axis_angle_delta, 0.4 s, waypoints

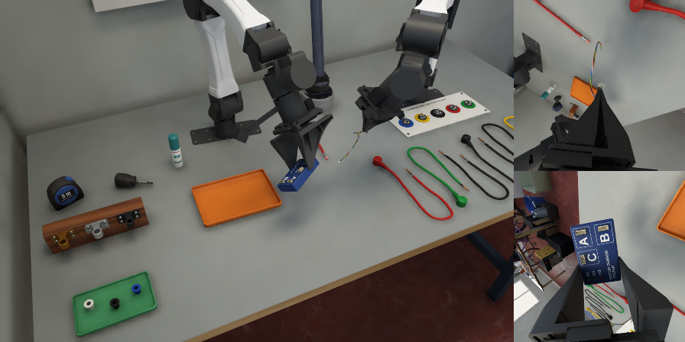R 409 -204 153, 52 30 -80, -69 -40 -60, 54. L 331 -13 153, -17 -49 -85, 92 24 -32, 0. Camera 1023 -448 751, -71 17 -68, 26 97 -2

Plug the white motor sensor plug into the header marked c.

right position: 1.7 -6.5 0.8; rotation: -0.01 0.00 -1.00 9.8; gripper: 4.4
left position: -0.7 -4.1 -5.6; rotation: 0.76 -0.42 0.49 21.4; gripper: 0.0
